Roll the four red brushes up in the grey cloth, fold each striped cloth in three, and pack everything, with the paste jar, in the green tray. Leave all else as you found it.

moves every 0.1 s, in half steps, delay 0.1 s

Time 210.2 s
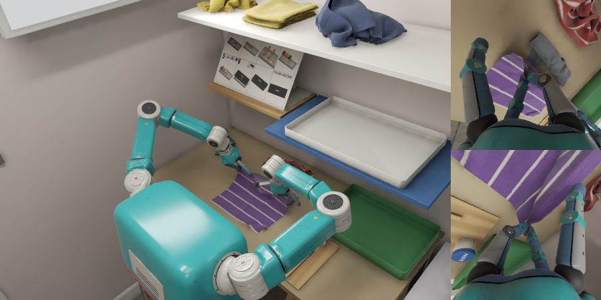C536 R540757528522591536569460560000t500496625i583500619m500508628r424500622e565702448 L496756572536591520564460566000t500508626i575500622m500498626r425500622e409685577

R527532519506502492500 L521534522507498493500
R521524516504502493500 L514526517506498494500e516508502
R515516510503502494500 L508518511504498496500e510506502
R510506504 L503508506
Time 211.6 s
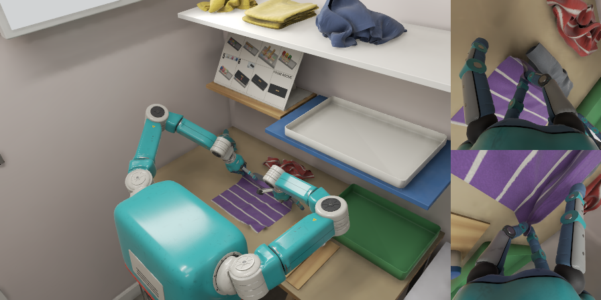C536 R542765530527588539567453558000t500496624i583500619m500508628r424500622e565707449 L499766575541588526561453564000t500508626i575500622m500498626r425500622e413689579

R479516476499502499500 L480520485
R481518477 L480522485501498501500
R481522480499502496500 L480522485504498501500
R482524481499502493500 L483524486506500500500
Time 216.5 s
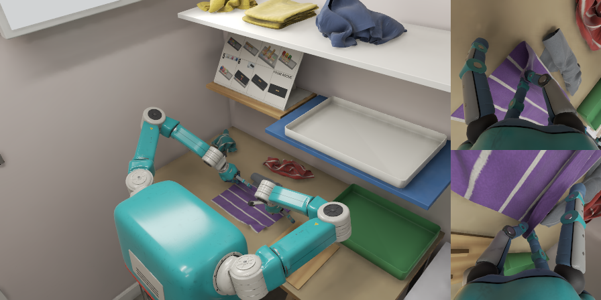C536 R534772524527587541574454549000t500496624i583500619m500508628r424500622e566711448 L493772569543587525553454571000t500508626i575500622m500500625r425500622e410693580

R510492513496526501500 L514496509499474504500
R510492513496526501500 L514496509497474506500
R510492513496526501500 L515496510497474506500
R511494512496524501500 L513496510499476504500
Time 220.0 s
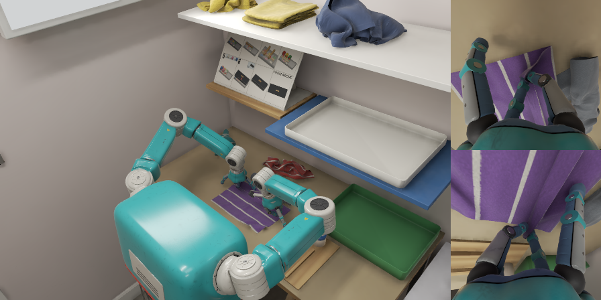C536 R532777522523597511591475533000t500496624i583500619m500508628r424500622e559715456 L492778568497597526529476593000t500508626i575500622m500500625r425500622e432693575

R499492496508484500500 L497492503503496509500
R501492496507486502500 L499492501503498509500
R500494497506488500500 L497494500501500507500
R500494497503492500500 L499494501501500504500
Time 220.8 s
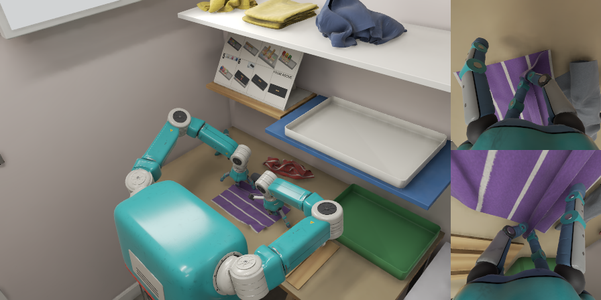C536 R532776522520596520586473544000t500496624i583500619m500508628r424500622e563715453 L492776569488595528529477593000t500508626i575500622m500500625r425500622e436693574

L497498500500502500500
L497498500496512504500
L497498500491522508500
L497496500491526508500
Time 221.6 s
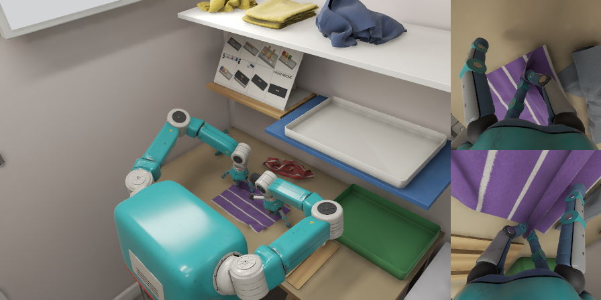C536 R532776522520596520586473544000t500496624i583500619m500508628r424500622e563715453 L492776568488597523554487583000t500508626i575500622m500500625r425500622e435694575

R501498499500498500500 L496498501497520500500
R501498499500492500500 L494498503494516494500
R501496496499486499500 L494498503490514490500
R501496496499482499500 L494498503490516487500
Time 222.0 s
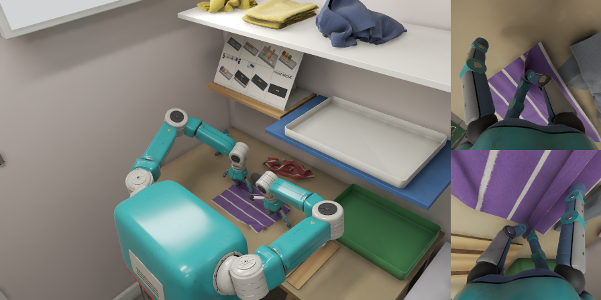C536 R532776522519596521583473549000t500496624i583500619m500508628r424500622e563715452 L492776569494598520563488576000t500508626i575500622m500500625r425500622e430694576

R501498499500480500500 L494496503490520487500
R501498499499480499500 L496498501490522490500
R501496496499480499500 L496498501492522491500
R501496496499480499500 L494498500495522491500
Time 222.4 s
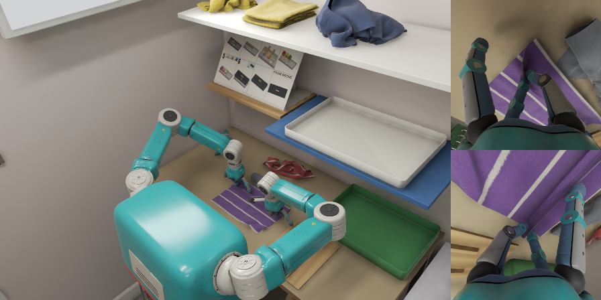C536 R532776522516596524574473561000t500496624i583500619m500508628r424500622e564714450 L492776569504599513573488567000t500509626i575500622m500500625r425500622e424695578

R501498496499480499500 L496498501497524491500
R501498496497480497500 L494498503501526496500e486498503
R501498499497480497500 L496498501504528499500
R501498499497480497500 L497498500508528500500
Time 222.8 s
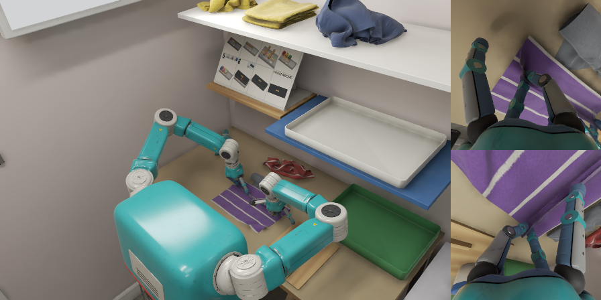C536 R532776522513596525563472572000t500496624i583500619m500508628r424500622e565714449 L491776569510599512584485552000t500508626i575500622m500500625r425500622e420695579

R501498496497480497500 L496498501511528500500
R501498496497480497500 L496498501513528502500
R503498497497480497500 L496498499513528502500
R503498497497482497500 L497498500513528502500
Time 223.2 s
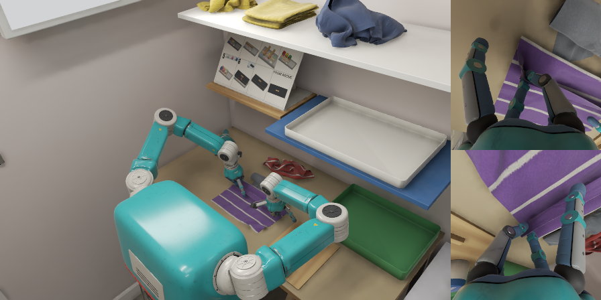C536 R532776522511596525551473582000t500496624i583500619m500508628r424500622e566714449 L491776569512598518593482532000t500509626i575500622m500501625r425500622e420695579

R503496497499482496500 L496498501511526500500
R501496496499488496500 L496498501508516500500
hold
hold
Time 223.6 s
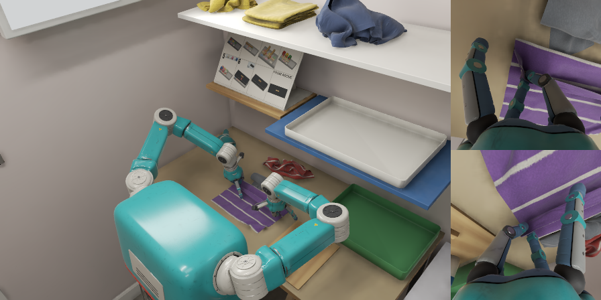C536 R532776522511596526543472586000t500496624i583500619m500508628r424500622e566713448 L491776569514597522596481520000t500509626i575500622m500501625r425500622e420694579

R503498497
Ri502500498 L496498501500500500500t500476485m500528480
R501498496499504499500t500512491i504500497m500475484r495500497 L496498501499500499500t500484489i506500498m500517488r495500498
R500500497499508499500t500495497i507500495m500498495r488500493 L496500501497500497500t500500496i511500494m500497497r488500494
R501500499499510499500t500484500i513500490m500513497r485500491 L499502501494502497500t500510497i515500491m500481498r485500491
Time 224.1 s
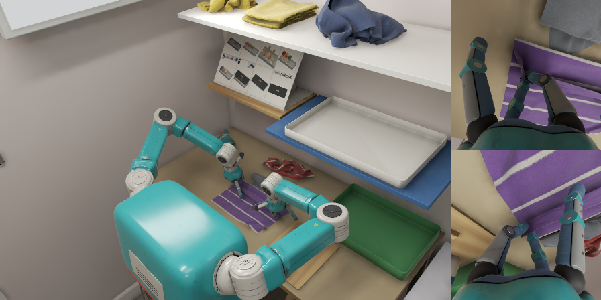C536 R532776522512596525545472585000t500495623i583500619m500508627r420500619e565713449 L491776569516597520596480520000t500509625i580500620m500500625r420500620e419695579

R501500499500512500500t500483500m500518497r488500492 L499502501492504494500t500512498i514500490m500480498r488500492
R499500501500512500500t500486500m500515497r490500493 L500500497492504491500t500512499m500478498r491500493
R497500500500512500500t500495499i506500495m500507498r493500494 L500500494492502494500t500505500i507500495m500489500r493500494e490498501
R497500500500512500500t500499500i506500495m500501499 L501500496493502496500
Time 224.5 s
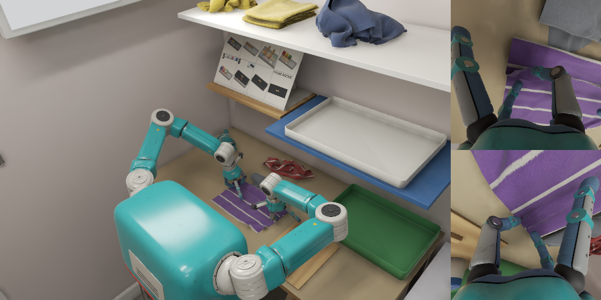C536 R533777522514596524552472581029t500479623i593500612m500521623r405500610e565714450 L491777569520597514596478519029t500522623i594500610m500479622r407500611e417695580

R497500500500510500500i503500497 L501500499493502496500m500500501
R499500501500508500500i502500498 L499502499496502496500t500499500
R500498500500506500500r498500498 L499500499497502497500
Ri503500497r498500498 L500498497
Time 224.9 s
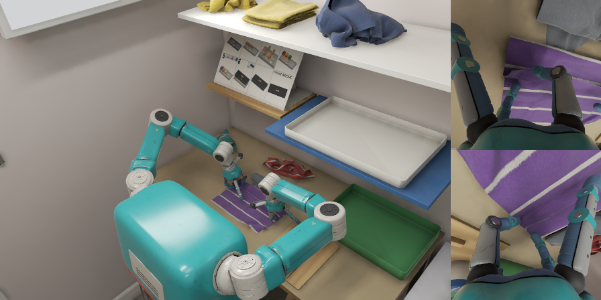C536 R533778522515596523557473577029t500479623i594500610m500521623r407500612e564714450 L492778568523597510595476518029t500521623i596500608m500479623r404500609e415696580

Rr498500498
Rr498500498
Rr496500496
L499494499
R496500496496500504500 L497484500
R493502493490500507500 L496470501
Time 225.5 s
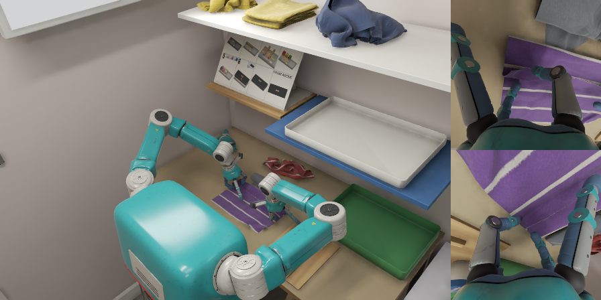C536 R532778521514597522558474577029t500479623i594500610m500521623r408500612e564714451 L492777568523597510595476518029t500521623i596500609m500479623r404500608e415696580

R492506491486500511500 L484460507500502503500
R489506491483500514500 L470458512499504504500
R479504495484498512500 L460466519498506507500
R469500502490498510500 L453474523498508510500
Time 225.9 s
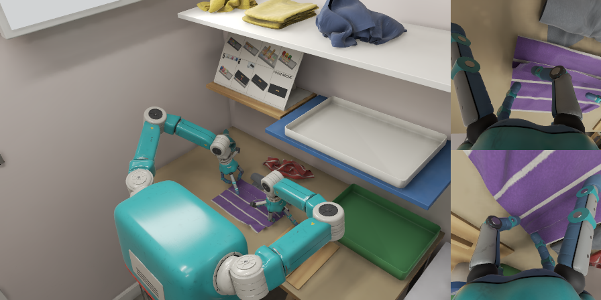C536 R529779520505599510559489580029t500479623i594500610m500521623r408500612e563716453 L486769571520598509596479516029t500521623i596500609m500479623r404500608e408692580

R467498512494500508500 L450482523500510511500
R470498518497500506500 L450484523498510510500
R473498521499500504500 L447490523498510507500
R474496522 L447494523498508507500
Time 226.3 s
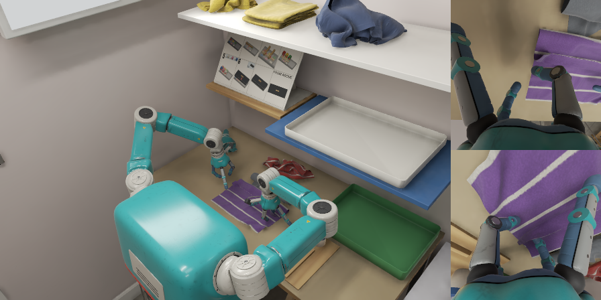C536 R523780523500600507559494580029t500479623i594500610m500521623r408500612e558717457 L475766577513599506599486509029t500521623i596500609m500479623r404500608e398691579

R474496525501500501500 L452498519500508506500
R475496526501500501500 L459502518499508504500
R477496525501500501500 L467502512
R477498525501500501500 L479500507499504501500
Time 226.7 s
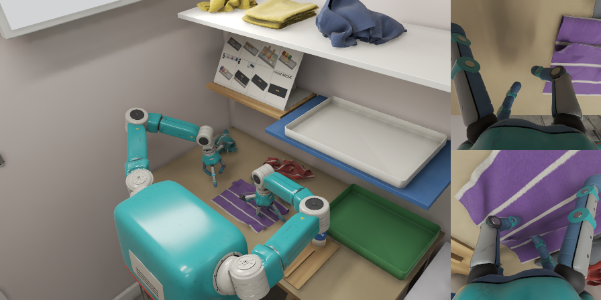C536 R517780529499600507560495580029t500479623i594500610m500521623r408500612e553718463 L466767580511599505599489504029t500521623i596500609m500479623r404500608e390692578

R477498525503500503500 L489498503
R478498526
R478498526501500501500
R475498526501500501500
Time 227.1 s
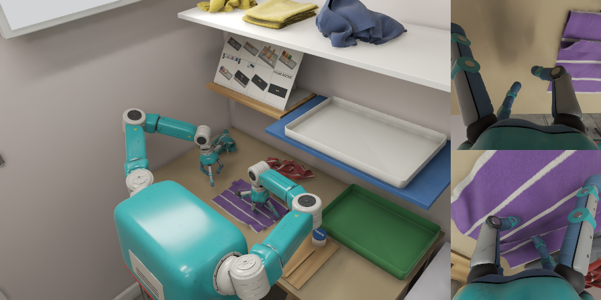C536 R513780535497600508560495580029t500479623i594500610m500521623r408500612e548719467 L464767581510599504599490503029t500521623i596500609m500479623r404500608e389692578

R477496525501500501500
R477496525501500501500
R478498526501500501500
R478498526503500503500
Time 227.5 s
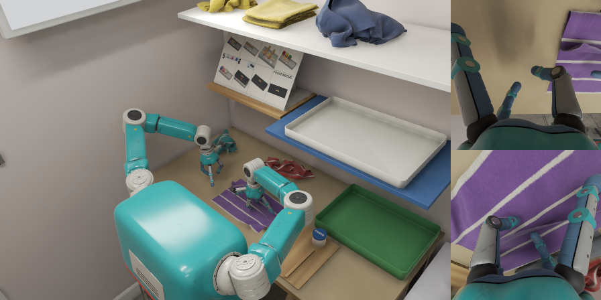C536 R508780541496600509560495580029t500479623i594500610m500521623r408500612e541719471 L464767581510599504599490503029t500521623i596500609m500479623r404500608e389692578

R477496525
R477498525
R478498524
R483498519501500501500
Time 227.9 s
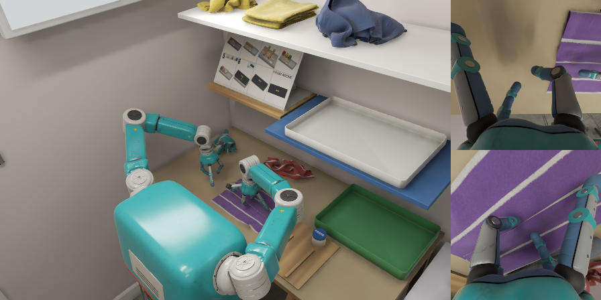C536 R503780546495599510560495580029t500479623i594500610m500521623r408500612e534720475 L464767581510599504599490503029t500521623i596500609m500479623r404500608e389692578

R487496515
R490496510
R494496506
hold
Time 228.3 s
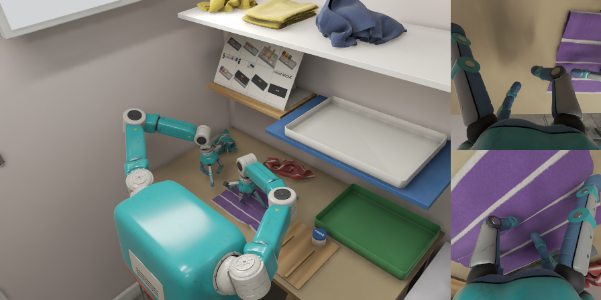C536 R501780549494599510560495580029t500479623i594500610m500521623r408500612e531720477 L464767581510599504599490503029t500521623i596500609m500479623r404500608e389692578

hold
hold
R502478487t500492500m500508500 L500498494500504500500t500508500m500492500
R502462476500504500500 L502498487501508501500e507490499
R502462468500516500500t500494500 L505498479501512501500e511492500
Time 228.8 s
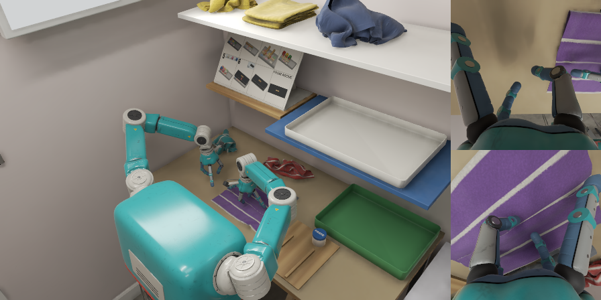C536 R501777548494599510560495580036t500475623i594500610m500524623r408500612e534718475 L465767580510599504599490501035t500525623i596500609m500476623r404500608e390691578

R502474465499528501500 L506498475501514501500
R502484468499534501500 L503502475500514503500
R502492470499534501500 L506500475500516503500
R503494472497534500500 L506498475500516503500
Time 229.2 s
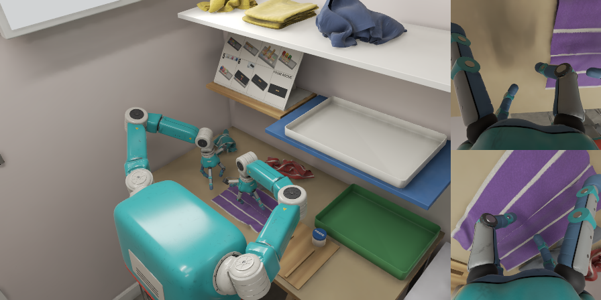C536 R502772541496599511575496566044t500471623i594500610m500529623r408500612e541715472 L466768575509600504599492490044t500529623i596500609m500471623r404500608e393691578

R503494472496536501500 L506498475500516503500
R501492472497536503500 L505500473500516503500
R501494472499534501500 L505500473501516501500
R502494473497534500500 L505500476501516501500
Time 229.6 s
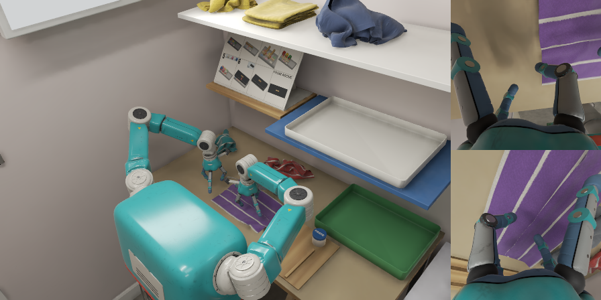C536 R502772535497599510590498543044t500471623i594500610m500529623r408500612e545714469 L468768570507600503597494478044t500529623i596500609m500471623r404500608e396691579

R502494473497534500500 L505500476500516503500
R502494473499534501500 L505502473500516503500
R503494472499536501500 L503502475499516501500
R501498472497536503500 L503502477499516501500
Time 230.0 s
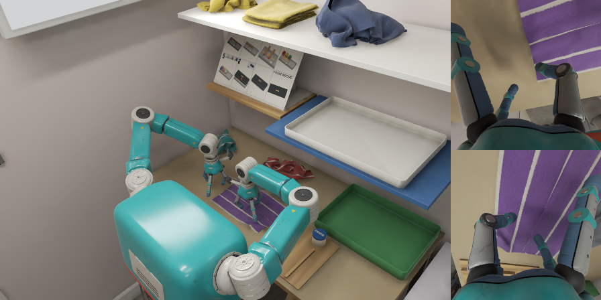C536 R503771529499600509598499519044t500471623i594500610m500529623r408500612e548713467 L469769564505600502594496466044t500529623i596500609m500471623r404500608e399691579

R500500475496534501500 L502504479500516503500
R502504476496534501500 L500506477501516501500
R502504476497534500500 L500506477500516500500
R499504476497534500500 L500506477499516501500
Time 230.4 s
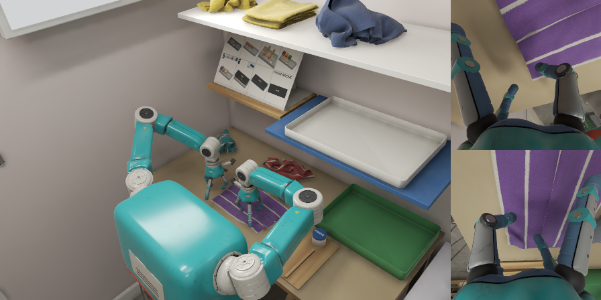C536 R504772524500600507600501492044t500471623i594500610m500529623r408500612e551713465 L469771560504600502589497455044t500529623i596500609m500471623r404500608e402692580

R499506476496534501500 L499506479500516503500e514498500
R502506476496534501500 L499506479500516503500e514496500
R502504476497534500500 L500506480499516501500e514502500
R500504477497536500500 L499508479499516501500e513504502
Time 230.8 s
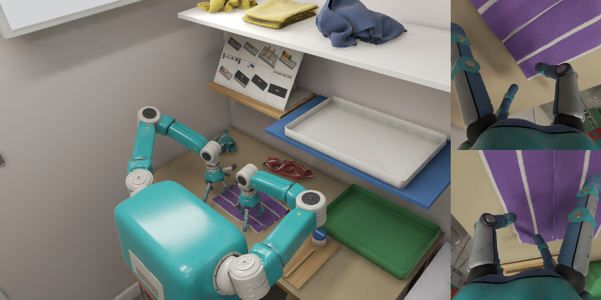C536 R504774518501600504594501466044t500471623i594500610m500529623r408500612e553713463 L470772555503600501583498444044t500529623i596500609m500471623r404500608e405692580

R500506477496536501500 L499508479500516503500
R500504477496534501500 L500506477501516501500
R500504477497534500500 L499506479500516500500
R500504480497530500500 L499506482499514501500
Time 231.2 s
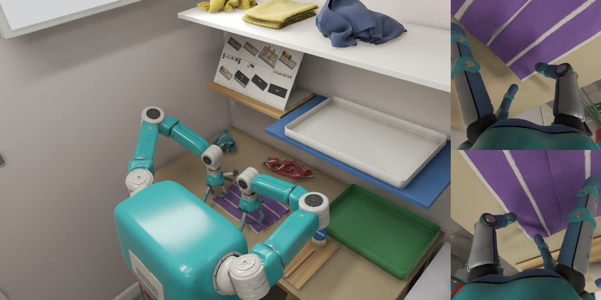C536 R505775514501600501582500443044t500471623i594500610m500529623r408500612e555714461 L470775550501600501575499434044t500529623i596500609m500471623r404500608e409693580

R502504482499526501500 L500504483499512501500
R502502484499520501500 L502502487500510500500
R499500490499514501500 L500500492500506500500
R499498496 L499500496
